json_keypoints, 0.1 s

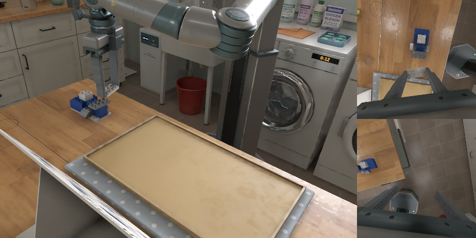R 655 -150 1114, 0 0 -100, 0 -100 0, 128. L 656 297 986, 0 0 -100, -74 -67 0, 63. Base. Camera 848 1099 1390, -40 -75 -53, -89 45 4
{"right": {"points": [654.4, -150.4, 1233.6, 654.6, -76.2, 1113.7, 654.6, -224.2, 1113.5]}, "left": {"points": [656.4, 297.4, 1105.6, 625.4, 269.6, 985.7, 686.8, 325.3, 985.5]}, "base": [0.0, 0.0, 0.000]}

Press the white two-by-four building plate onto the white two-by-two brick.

{"right": {"points": [654.5, -150.7, 1233.4, 654.6, -76.5, 1113.6, 654.6, -224.5, 1113.3]}, "left": {"points": [684.1, 233.6, 1106.3, 655.3, 214.8, 986.2, 713.5, 253.0, 986.4]}}
